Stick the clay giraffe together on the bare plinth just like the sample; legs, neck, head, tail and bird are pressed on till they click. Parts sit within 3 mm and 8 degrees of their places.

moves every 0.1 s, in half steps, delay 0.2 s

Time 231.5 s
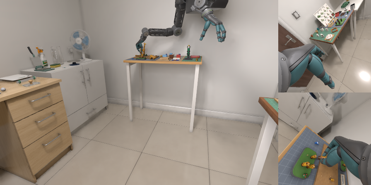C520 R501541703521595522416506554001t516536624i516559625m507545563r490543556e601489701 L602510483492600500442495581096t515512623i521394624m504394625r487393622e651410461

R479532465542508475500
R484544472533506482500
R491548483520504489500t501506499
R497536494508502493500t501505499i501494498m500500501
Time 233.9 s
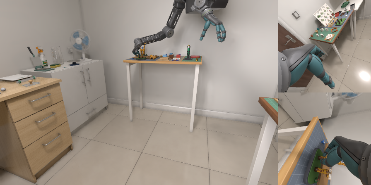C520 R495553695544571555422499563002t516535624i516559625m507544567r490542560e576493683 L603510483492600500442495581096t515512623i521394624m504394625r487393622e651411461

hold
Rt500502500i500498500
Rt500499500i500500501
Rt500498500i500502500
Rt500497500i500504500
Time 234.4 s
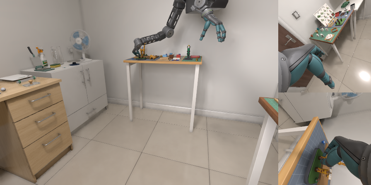C520 R495553695544571555422499563002t516534624i516559625m507544567r490542560e576493683 L602510483492600500442495581096t515512623i521394624m504394625r487393622e651411461

hold
Rt500497500m500500502r500499502
Rr500499504
Rm500500502r500499505
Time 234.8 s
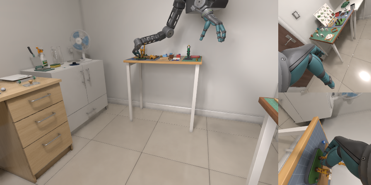C520 R495553695544571555422499563007t516532624i516562625m507544567r490542560e576493683 L603510483492600500442495581096t515512623i521394624m504394625r487393622e651411461

R500490500t499499500i499501500m500500502
R500470500r500500502e500496516
R501458503493502505500m499500502r500500501
R503460506482504515500m499500502r500500501
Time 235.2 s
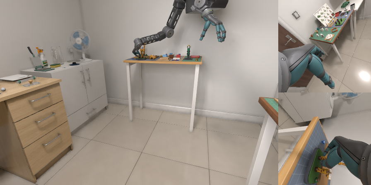C520 R495553695544571555422499563009t516530624i516564626m507544570r490540564e576493683 L603510483492600500442495581096t515512623i521394624m504394625r487393622e651411461

R507474508474506525500m500500502
R508486509469508531500m500500502
R507492508465508533500m500500502
R507494508465508533500
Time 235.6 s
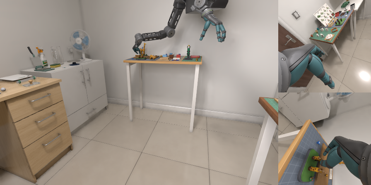C520 R496545696537581545424499565010t515529624i515564626m506544572r490540566e582493689 L602510483492600501442495581096t515512623i521394624m504394625r487393622e651411461

R507496511465508533500
R507498511465508533500
R508500509470506529500
R506502506477506524500
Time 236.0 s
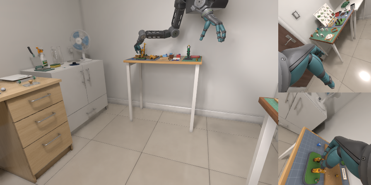C520 R496544696517597519428499569010t515529624i515564626m506544574r490540566e595493693 L602510483492600501442495581096t515512623i521394624m504394625r487393622e651411461

R502502504486504517500e529496505
R501500503
hold
hold
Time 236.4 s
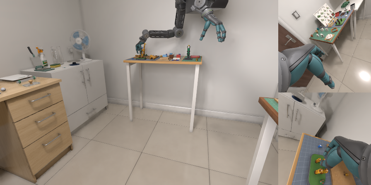C520 R497545697500600501431500572010t515529624i515564626m506544574r490540566e605493694 L603510483492600500442495581096t515512623i521394624m504394625r487393622e651411461

hold
Rt499503500i501498500
hold
Ri501498500
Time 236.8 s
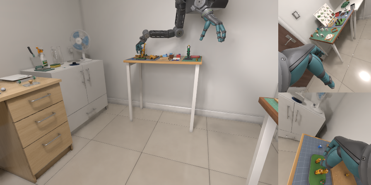C520 R497545697499600500431499572010t515529624i515564626m506544574r490540566e606493695 L603510483492600500442495581096t515512623i521394624m504394625r487393622e651411461

Rt500503500i501498500
Rt500504500i501498500
Rt501504500i501498500
Rt501504500i501498500
Ri501498500
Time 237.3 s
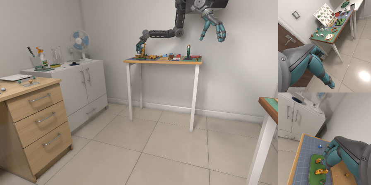C520 R497545697500600501431499572004t514534624i517561626m506544574r490540566e606493695 L602510483492600500442495581096t515512623i521394624m504394625r487393622e651411461

Ri501498500
Ri501498500
Ri501498500
Ri501498500
R500502500i502496500
